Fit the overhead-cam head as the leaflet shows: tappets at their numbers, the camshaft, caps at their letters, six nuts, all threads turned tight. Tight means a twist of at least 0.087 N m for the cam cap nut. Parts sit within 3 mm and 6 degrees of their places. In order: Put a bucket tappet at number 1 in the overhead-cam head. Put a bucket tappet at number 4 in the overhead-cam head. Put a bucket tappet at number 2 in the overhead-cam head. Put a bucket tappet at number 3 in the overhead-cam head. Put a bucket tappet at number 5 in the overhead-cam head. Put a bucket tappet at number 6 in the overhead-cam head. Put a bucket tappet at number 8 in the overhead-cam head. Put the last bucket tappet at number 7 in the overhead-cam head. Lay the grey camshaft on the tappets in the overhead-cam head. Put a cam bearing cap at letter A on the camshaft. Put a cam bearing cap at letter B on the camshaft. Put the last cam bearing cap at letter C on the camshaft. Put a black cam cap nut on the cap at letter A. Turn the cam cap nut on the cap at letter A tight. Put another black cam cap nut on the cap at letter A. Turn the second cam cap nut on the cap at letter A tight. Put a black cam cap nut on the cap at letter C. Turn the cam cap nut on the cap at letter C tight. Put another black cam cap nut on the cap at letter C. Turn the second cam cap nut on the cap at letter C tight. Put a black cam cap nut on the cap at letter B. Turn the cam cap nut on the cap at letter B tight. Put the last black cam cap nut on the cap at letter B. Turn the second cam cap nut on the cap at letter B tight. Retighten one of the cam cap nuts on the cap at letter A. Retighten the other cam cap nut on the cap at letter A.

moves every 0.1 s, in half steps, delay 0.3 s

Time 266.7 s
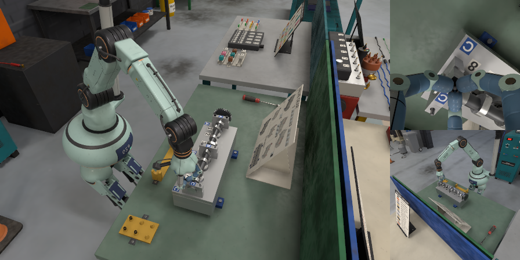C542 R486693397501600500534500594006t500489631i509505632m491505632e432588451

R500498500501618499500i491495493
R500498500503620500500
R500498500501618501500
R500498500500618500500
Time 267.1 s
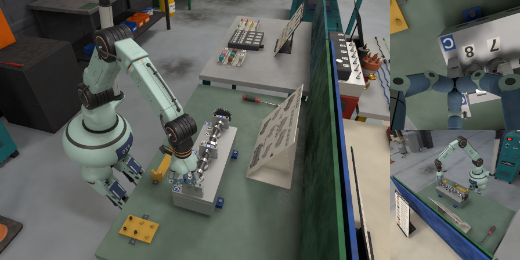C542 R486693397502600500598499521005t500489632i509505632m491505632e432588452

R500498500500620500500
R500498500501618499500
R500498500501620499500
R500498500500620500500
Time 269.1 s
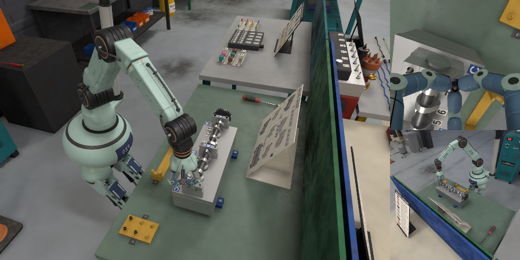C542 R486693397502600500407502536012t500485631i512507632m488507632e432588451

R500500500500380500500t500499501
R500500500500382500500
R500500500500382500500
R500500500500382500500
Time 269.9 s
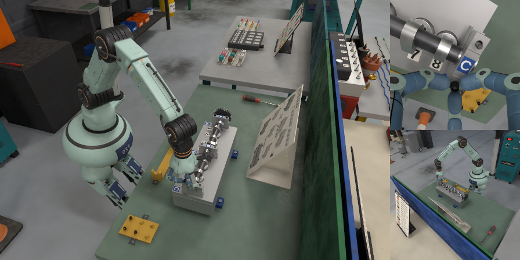C542 R486693397501600500473501404015t500484632i514508632m487507632e432588451

R500500500499382501500
R500500500499382501500
R500500500500380500500
R500500500500380500500
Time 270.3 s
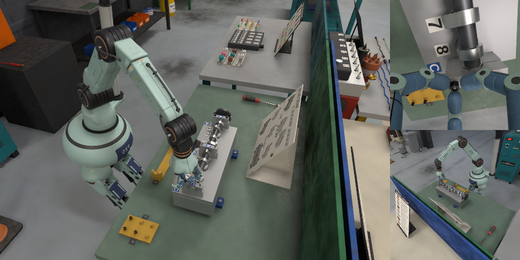C542 R485693397501600500565499424015t500484632i514508632m487507633e432588451

R500500500499382501500
R500500500499380501500
R500500500500380500500
R500500500500380500500
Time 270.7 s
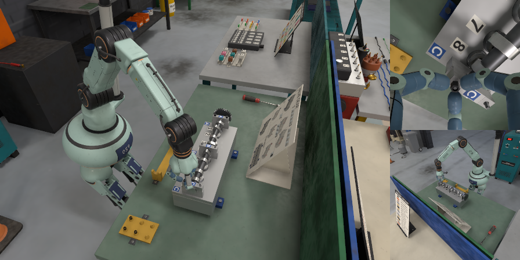C542 R485693397501600500600499504015t500484632i514508632m487507633e432588451

R500500500500380500500
R500500500499382499500t500505500i496498500m504498500
R500500500499382499500
R500500500499390501500t500505500i496498500m504498500
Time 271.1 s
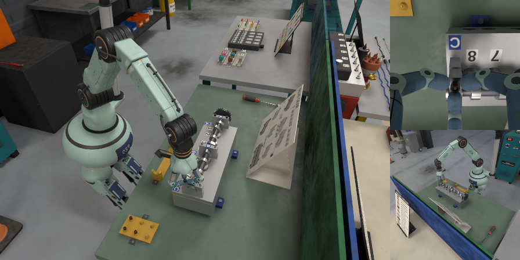C542 R485693397501600500560499580015t500484632i514508632m487507633e432588451

R500500500499428501500t500499500i496497500m501500500
R500500500500484500500t500501499i498498499m503498498
R500500500500546500500t500504497i495496496m507496495
R501500499500594500500t500506496i494496494m508496494
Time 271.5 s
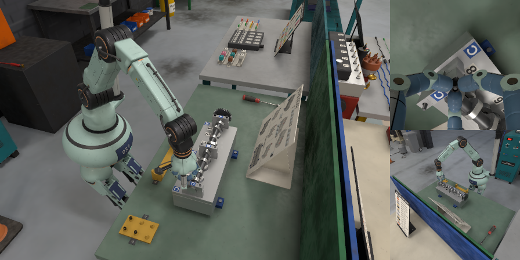C542 R486693397501600500489500599008t500488633i510506633m489506633e432588451

R501500499500614500500i493496494m508496494
R500500500500618500500t500505496i492496494m508495494
R500498500501620499500t500506496i491495493m508495493
R500498500501618499500m509494493
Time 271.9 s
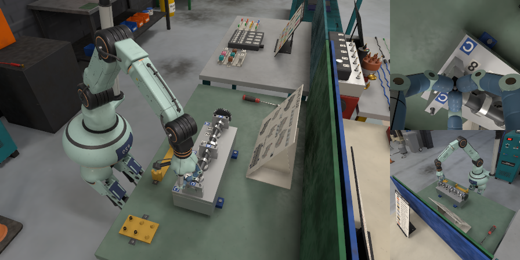C542 R486693397501600500544500590006t500489632i510505632m491506632e432588451

R500498500500618500500i491495493m509495493
R500498500500620500500
R500498500501620499500
R500498500501620499500
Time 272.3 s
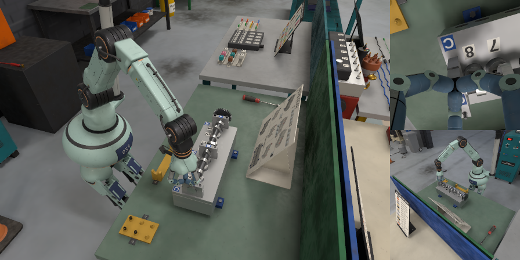C542 R486693397501600500594499533005t500489632i509505632m491505632e432588451

R500498500501618501500
R500498500501618501500
R500498500500620500500
R500498500499618499500
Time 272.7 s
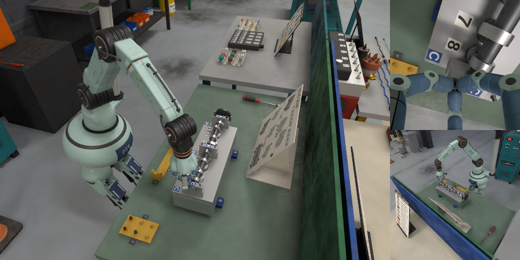C542 R486693397501600500579499438005t500489632i509505632m491505632e432588451

R500498500501618499500
R500498500501618499500
R500498500500618500500
R500498500500620500500
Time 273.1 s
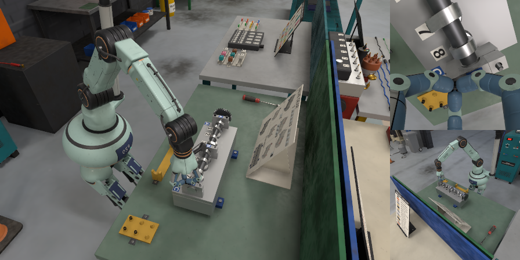C542 R486693397501600500501500400005t500489632i509505632m491505632e432588451

R500498500500620500500
R500498500500620500500
R500498500500620500500
R500498500500618500500t500505497i493497495m507497495
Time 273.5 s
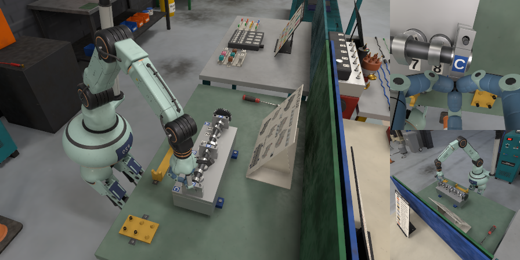C542 R485693397501600500423501436005t500489632i509505632m491505632e432588451

R500498500500620500500t500502499i498499499m503499499
R500498500501610499500t500499500i501500500m499500500
R500498500500570500500t500497500i503501500m497501500
R500498500500524500500t500496499i503502499m497501499
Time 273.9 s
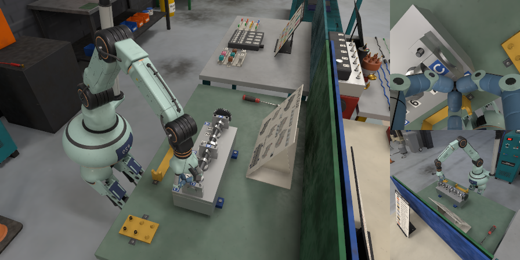C542 R486693397501600500402501520006t500489632i509506632m491505632e432588451

hold
Rt500499500i501501500
Rt500499501i501501501m499501501
hold
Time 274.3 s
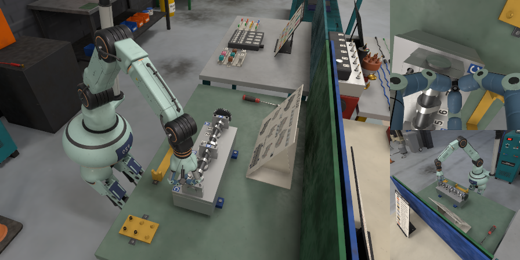C542 R486693397502600500413501549013t500485631i513507631m488507632e432588451

R500500500500492500500
R500500500500452500500m499501500
R500500500500408500500
R500500500499386501500
R500500500497382500500
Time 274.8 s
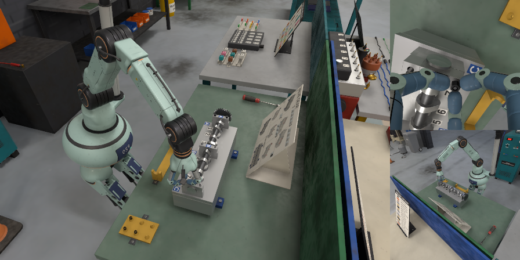C542 R486693397501600500407501536015t500484632i513508632m487508633e432588451

R500500500500380500500
R500500500500382500500
R500502500500380500500
R500500500500382500500
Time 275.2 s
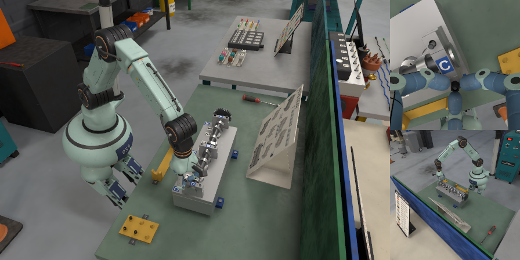C542 R486693397501600500413501452015t500484632i513508632m486508632e432588451

R500500500500382500500
R500500500500380500500
R500500500500382500500
R500500500500380500500
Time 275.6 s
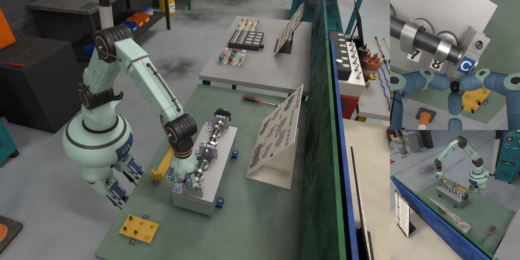C542 R486693397501600500483500401015t500484632i513508632m486508632e432588451

R500500500497380500500
R500500500497382500500
R500500500500382500500
R500500500501380501500
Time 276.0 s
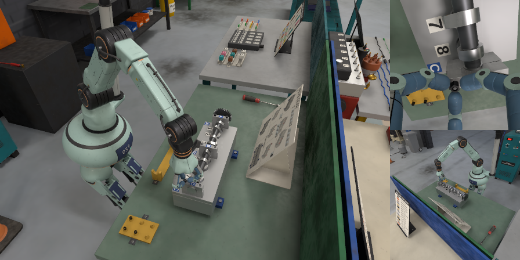C542 R486693397501600500558499418015t500484632i513508632m486508632e432588451

R500500500499380501500
R500500500499382501500
R500500500500382500500
R500500500500380500500
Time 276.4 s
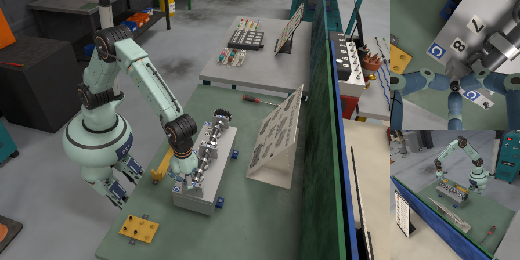C542 R486693397501600500600499505015t500484632i513508632m486508632e432588451

R500500500500382500500
R500500500500382500500
R500500500499382499500
R500500500497390500500
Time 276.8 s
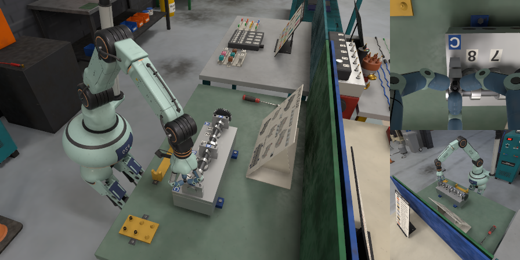C542 R486693397501600500560499580015t500484632i513508632m486508632e432588451

R500500500499430501500
R500500500500476500500
hold
hold
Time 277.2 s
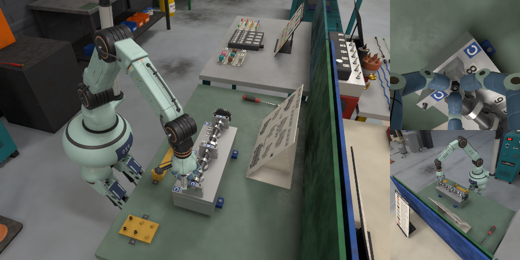C542 R486693397501600500490500600015t500484632i513508632m486508632e432588451

R500498500500474500500i500499500m501500500
R501498501500454503500t500505500i496497500m504498500
R500500500500466503500
R500500500500486500500i496498500m504497500
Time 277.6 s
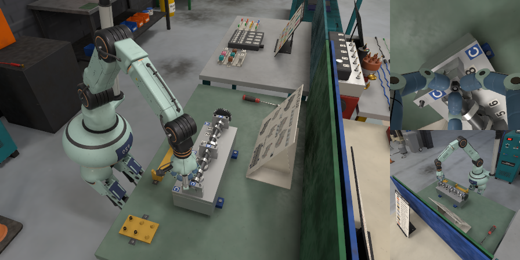C542 R486693397501600500480500598015t500484632i513508632m486508632e432588451

Rt500499500i500501500m504497500
R500500500500502500500t500499500i499500500m500499500
Rt500507495i491495493m508495493
R500500500500508500500t500512492i484491487m515492487
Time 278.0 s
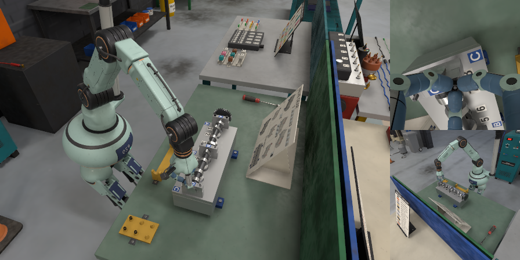C542 R486693397501600500465500594008t500488633i510506633m490506633e432588451

R500500500500544500500t500512491i484490486m515491486
R500500500500586500500t500511492i485491487m515492487
R500500500500606500500i484491486m515491487
R500500500500610500500t500513491i482490484m517490485
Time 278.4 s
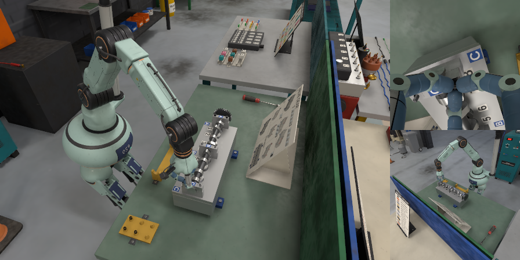C542 R486693397500600500480500598005t500489631i509505632m491505632e432588451

R500500500500612500500t500515489i480489481m519488482
R500500500500610500500t500515488i479488480m520488481
R500500500500610500500
R500500500500610500500
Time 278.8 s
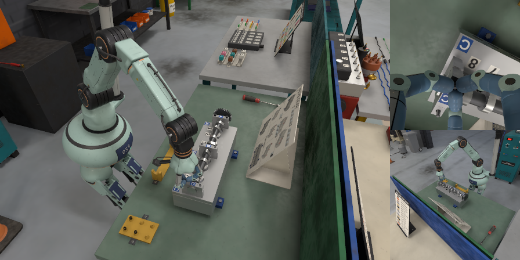C542 R486693397501600500557500582005t500490631i509505632m491506632e432589451

R500500500500612500500
R500500500500610500500
R500498500500612500500
R500498500500610500500
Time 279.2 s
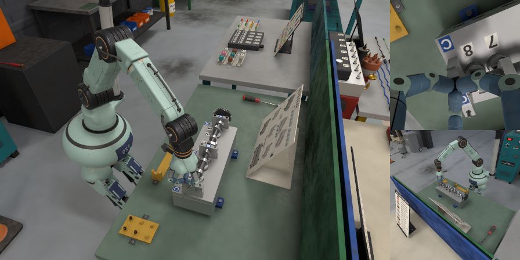C542 R486693397501600500599499514005t500490631i509505632m491505632e432589451

R500500500500610500500
R500500500500612500500
R500498500500612500500
R500498500500610500500
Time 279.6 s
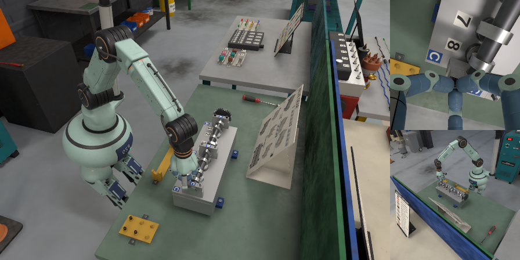C542 R486693397500600500577500436005t500490632i509505632m491505632e432589451

R501498501500610500500i478489479
R501498501500610500500
R500498500500610500500
R500498500500612500500
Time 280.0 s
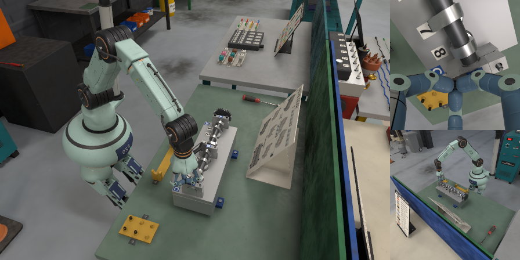C542 R485693397500600500505500400005t500490632i509505632m491505632e432589451

R500498500499612501500
R500498500499612501500
R500498500499610499500
R500498500499608499500
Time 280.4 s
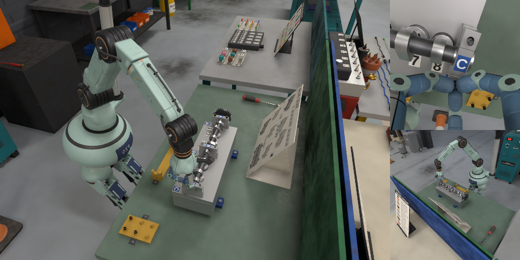C542 R485693397500600500429500429005t500490632i509505632m491505632e432589451

R500498500500596500500
R500498500500582500500
R500498500500564500500t500512491i481492484m515489486
R500498500500552500500t500511492i482493485m514490487
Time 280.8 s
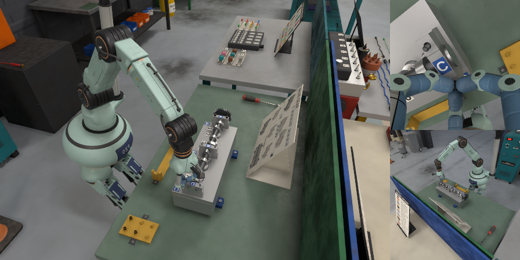C542 R485693397501600500400501492005t500490632i509505632m491506632e432588451

R500498500500544500500t500513490i480492482m516488484
R500500500500536500500t500515488i478491479m518487481
R500500500500522500500i476491478m519486480
Rm518485480
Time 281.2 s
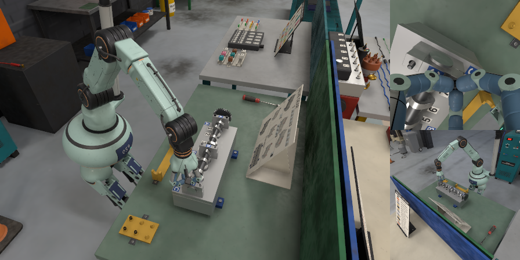C542 R486693397501600500407501537005t500489632i510505632m492506632e432588451

hold
hold
R500500500500502500500t500508494i486495490m510492491
Rt500501500i499500500m501500500
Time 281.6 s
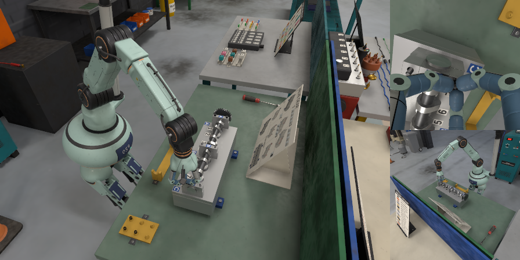C542 R486693397501600500412501548005t500489632i510505633m492507632e432588451

Rt500498500i502501500m498501500
Rt500495500i504502500m496502500
Rt500495500i504503500m496502500
hold
Ri501502500m497500500
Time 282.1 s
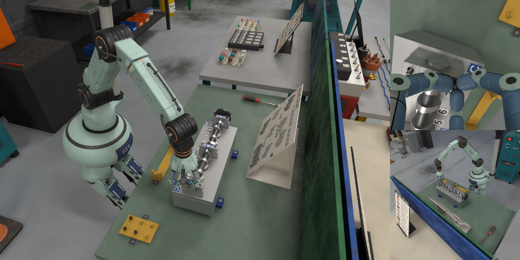C542 R486693397501600500413501549010t500487632i512505633m490508633e432588451

hold
R500500500500492500500t500501500i499500500m499499500
R500500500500458500500m500499500
R500500500500424500500i499500500
R500500500500408500500
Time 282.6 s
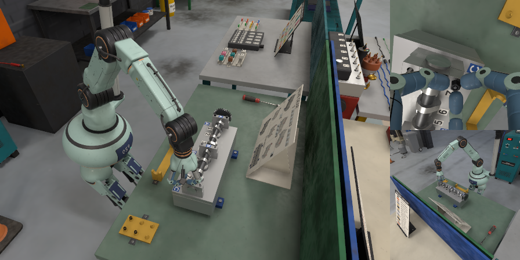C542 R486693397501600500413501549016t500484632i514508633m487509633e432588451

R500500500500404500500
R500500500500402500500
R500500500500404500500
R500500500500404500500
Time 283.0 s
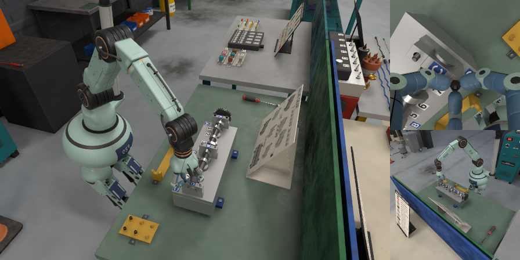C542 R486693397501600500400501495015t500485632i514508633m487508633e432588451

R500500500500410500500t500504500i495497500m504497500
R500500500500444500500
Rt500504500m504497500
Rt500504500i499500499m505498500
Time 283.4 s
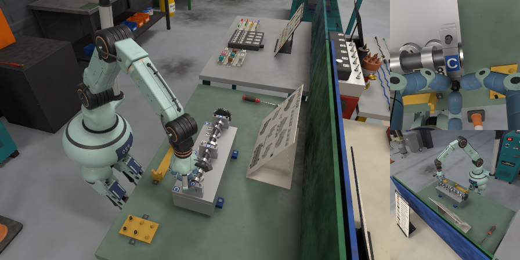C542 R486693397501600500429500430015t500485632i513508633m487508633e432588451

R500500500500500500500t500502498i495497496m505498496
Rt500509493i486492488m513493488
Rt500511491i483490485m516491485
Ri484490486
Ri483490486m516491486
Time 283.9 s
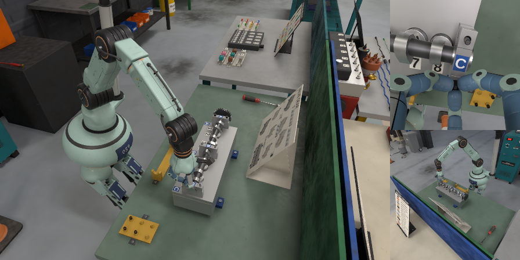C542 R486693397501600500441500419006t500489632i510506633m491505633e432588452

Rt500513490i481489483m518490483
Rt500514489i479488481m520489481
R500500500500502500500t500515488i478487479m521488479
R500500500500516500500
R500500500500528500500
R500500500500530500500
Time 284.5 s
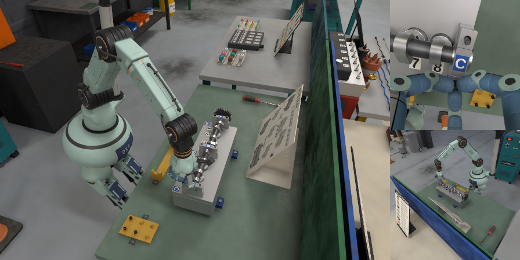C542 R486693397501600500440500420005t500490632i509506632m491505632e432588451

R500500500500528500500
R500500500500524500500
R500500500501520501500
R501500499501520501500
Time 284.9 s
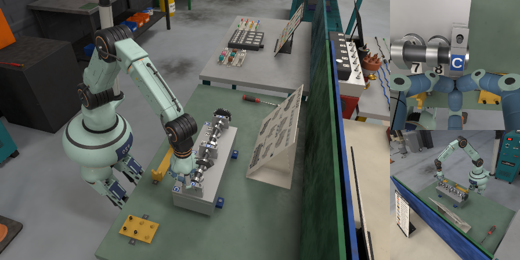C542 R485693397501600500428500430005t500490632i510505632m492505632e432588451

R501500499500520500500
R500500500500520500500
R500500500500518500500t500515487i476490479m519486479
R501500499500512500500
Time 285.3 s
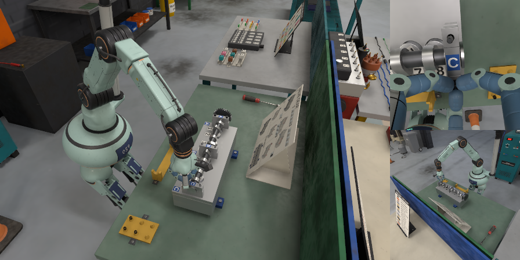C542 R485693397500600500417500444005t500490632i511504633m492506632e432589451

hold
hold
R500500500500500500500t500512491i481492485m515488485
Rt500504497i493497496m506495496
